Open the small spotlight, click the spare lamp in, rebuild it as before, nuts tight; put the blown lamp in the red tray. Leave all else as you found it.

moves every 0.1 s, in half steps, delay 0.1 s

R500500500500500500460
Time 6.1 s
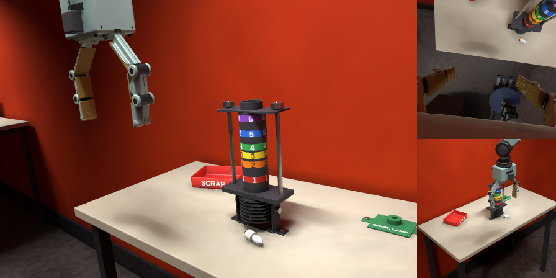C513 R448526417500600500574500433176e433356337

R506496503500500500460
R516490507500498500460
R539482518500494500460
R567474528500490500460
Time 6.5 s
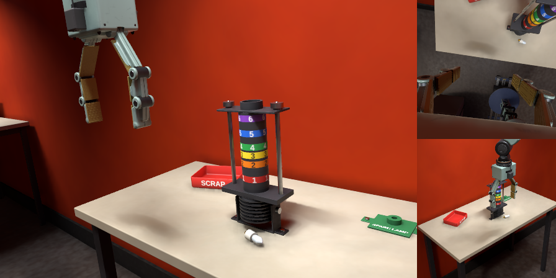C513 R451523419500600500575500434141e434356337

R593466539500486500460
R607460545500482500460
R611458549500480500460
R615460550501478499460
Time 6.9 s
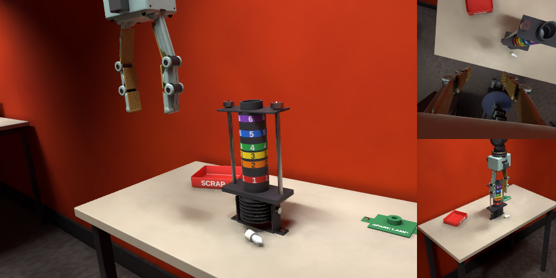C513 R472515428499600499583501444083e445360339

R615466550501478499460
R617474549501478496468
R608484546501482496500
R593492539503486497500
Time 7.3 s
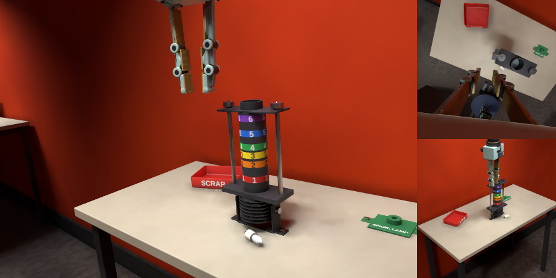C513 R495509438499600499590501457036e457367343

R570500531503492497500
R546504522501494496500
R523510511
R509516503
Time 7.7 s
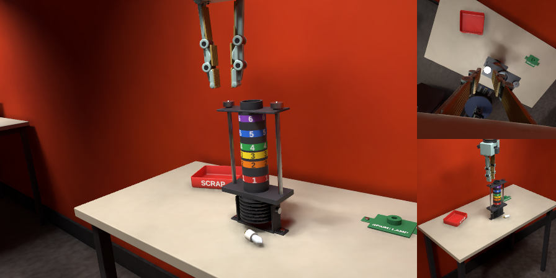C513 R506510442499600499592501461037e463373347

R500516500
hold
R499502501
hold
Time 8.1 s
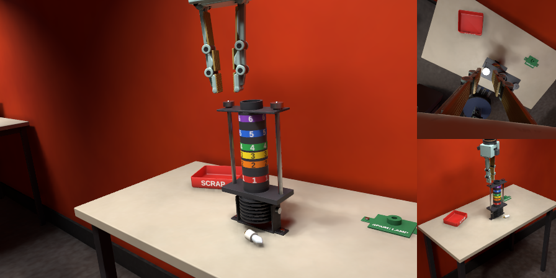C513 R506512443500600500592500461037e463373347

hold
R500510500
R499526501
R499538501
R499536501
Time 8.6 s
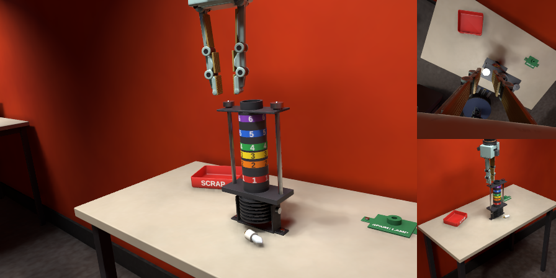C513 R506515443500600500592500461037e463375349

R500524500
hold
hold
R500498500501500501464
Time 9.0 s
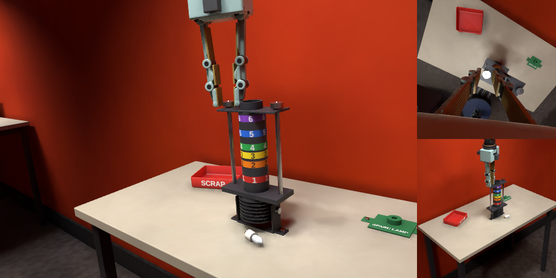C513 R506519443500600500592500461036e464376350

hold
hold
hold
hold
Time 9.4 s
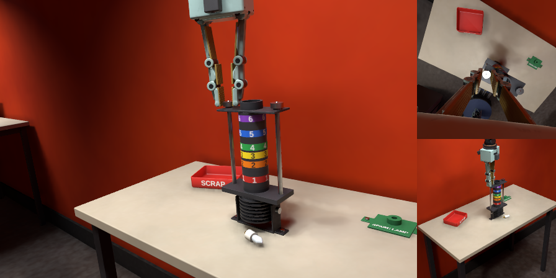C513 R506519443500600500592500461024e464376349

hold
hold
hold
R499500501500466500500
R500500500500430500500
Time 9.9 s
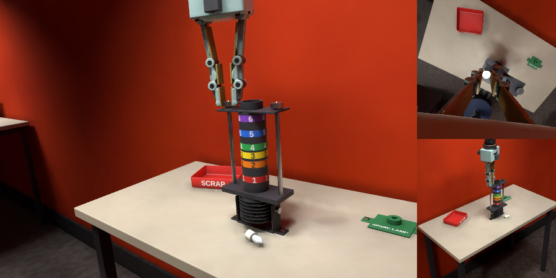C513 R506519443500600500593500463023e464376349

R500500500500412500500
R500500500500414500500
R500500500500416500500
R499500499500416500500
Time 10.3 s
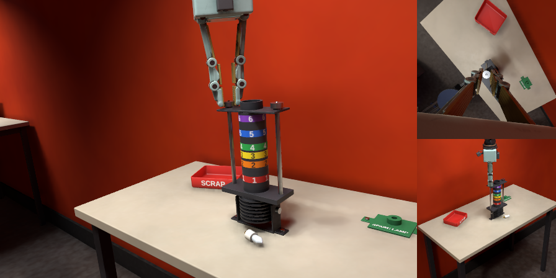C513 R506519443500600500597500523023e464376350

R499500499500414500500
R499500499500422500510
R499500499500452500504
R503500497
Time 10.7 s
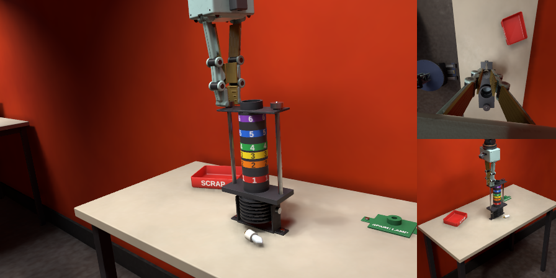C513 R506519443500600500570500572023e464376349

R521500490
R534500482
R519500477
R493500485501500499500
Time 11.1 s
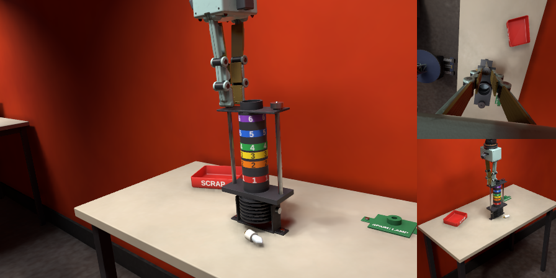C513 R509519440499600500568501574028e466376348

R458500515
R441500544
R457500547
R496500524
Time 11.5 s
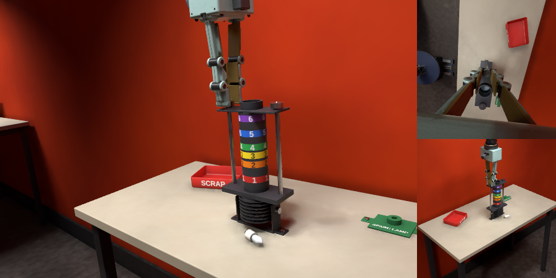C513 R503519445501600501568499573029e462377351

R541500484
R557500455
R540500453
R501500476
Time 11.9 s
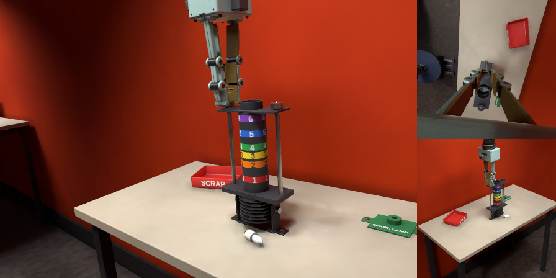C513 R509519440500600500568500574028e466375348

R456500516
R443498545
R458498546
R498500523
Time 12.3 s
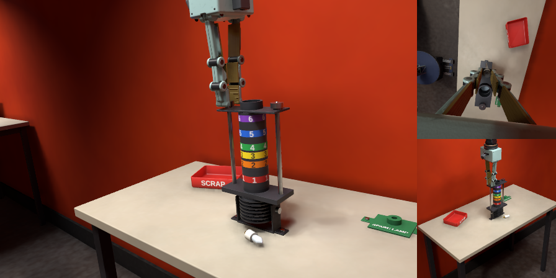C513 R503519445500600500568499573028e462377351

R541500484
R557500455
R540500453
R501500476
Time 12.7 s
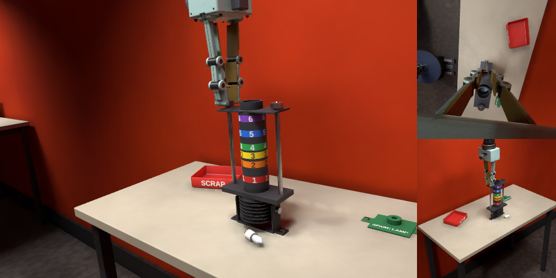C513 R509519440500600500568501574028e466375348

R456500516
R441500546
R458500546
R498500523
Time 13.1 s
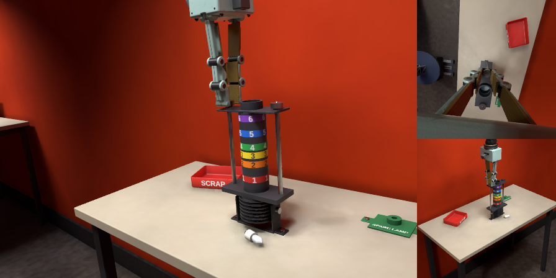C513 R503519445500600501568499573028e462377351

R541500484
R556500454
R540500453
R502500474
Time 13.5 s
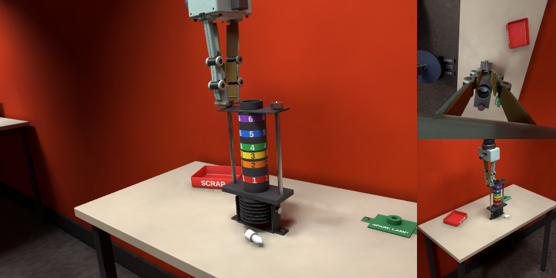C513 R509519440500600500568501574028e466375348

R456500516
R441500546
R457500547
R498500523
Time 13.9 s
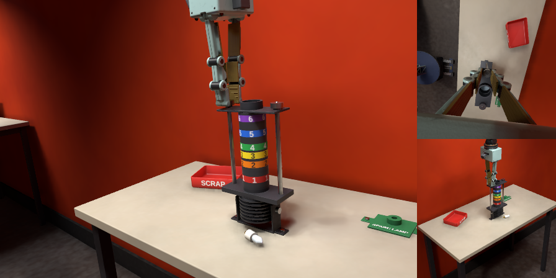C513 R503519445501600500568499573028e462377351

R541500484
R557500455
R540500453
R501500473
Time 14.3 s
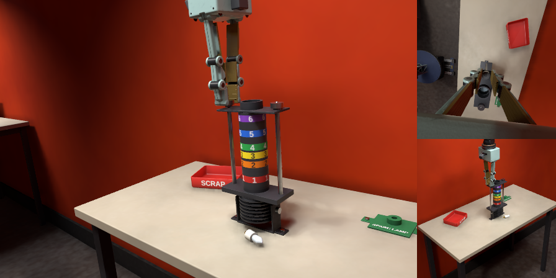C513 R509519441500600499568501574028e466375348

R458500515
R441500546
R457500547
R496500524
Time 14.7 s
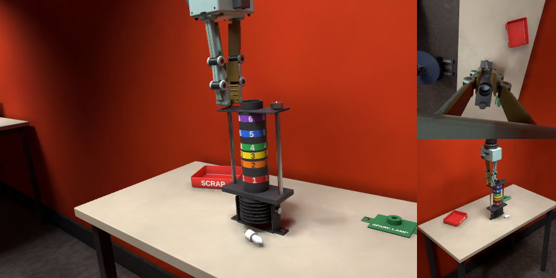C513 R503519445501600501568499573028e461376351

R542500485
R556502454
R540500453
R502500474
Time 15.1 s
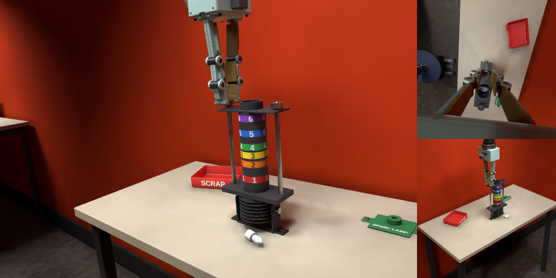C513 R509519441500600500568500574028e466375347

R456500516
R443500545
R458500546
R498500523
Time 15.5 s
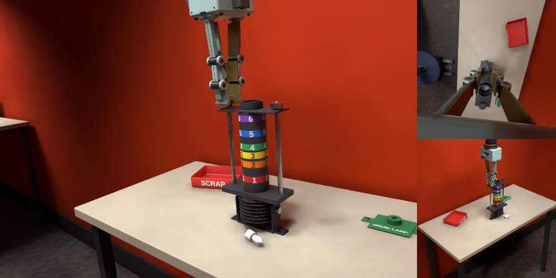C513 R503519445501600501568499573028e461376351

R544500484
R557500455
R539500454
R498500476
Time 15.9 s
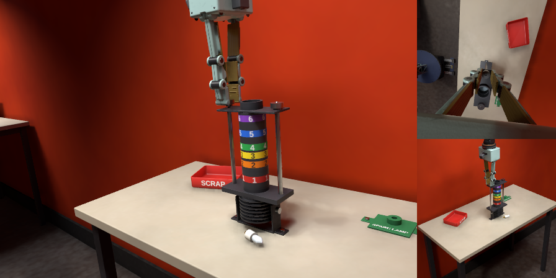C513 R509519440500600500568500574028e466375347

R456500516
R443500545
R460502545
R499500524
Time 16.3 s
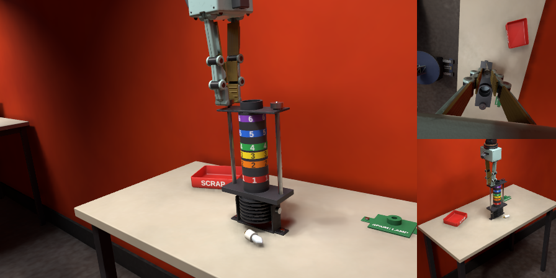C513 R503518445500600501568499574028e462376351

R542500485
R556500454
R539498454
R500498475
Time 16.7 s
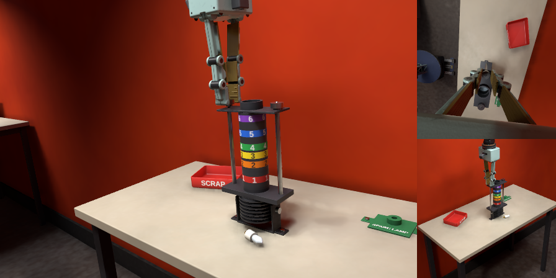C513 R509519440500600500568500574028e466375347

R456500516
R443500545
R460502547
R495500526
